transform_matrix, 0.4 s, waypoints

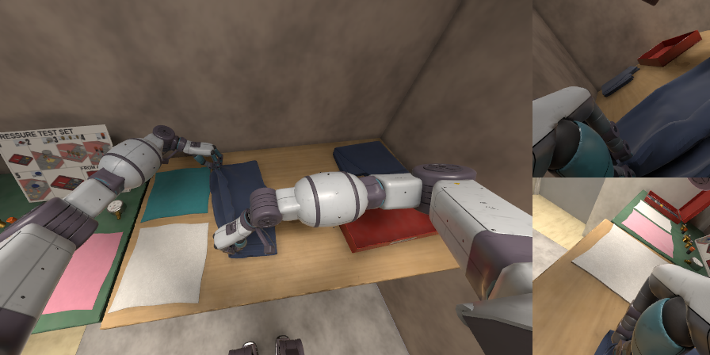R 381 78 50, -1 -1 -100, 0 100 -1, 0, tips 16 48 153, 25 63 155, 9 55 78. L 784 154 59, 0 -38 -93, 1 93 -38, 0, tips 23 -41 153, 31 -61 154, 7 -58 154. Base. Camera 157 -9 696, 64 -7 -77, -12 -99 0
right matrix: -1.000 0.001 -0.006 0.381 0.002 1.000 -0.008 0.078 0.006 -0.009 -1.000 0.050; gripper: 0.000; thumb: 0.016 0.048 0.153; index: 0.025 0.063 0.155; middle: 0.009 0.055 0.078
left matrix: -1.000 0.015 0.003 0.784 0.012 0.926 -0.378 0.154 -0.008 -0.378 -0.926 0.059; gripper: 0.000; thumb: 0.023 -0.041 0.153; index: 0.031 -0.061 0.154; middle: 0.007 -0.058 0.154
base: 0.000 0.000 0.000

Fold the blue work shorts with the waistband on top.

right matrix: -1.000 0.002 -0.002 0.381 0.002 1.000 -0.008 0.082 0.002 -0.008 -1.000 0.035; thumb: 0.025 0.078 0.140; index: 0.031 0.033 0.140; middle: 0.009 0.056 0.078
left matrix: -1.000 0.012 -0.003 0.783 0.013 0.936 -0.353 0.159 -0.002 -0.353 -0.936 0.044; thumb: 0.025 -0.072 0.141; index: 0.028 -0.041 0.145; middle: 0.007 -0.051 0.149
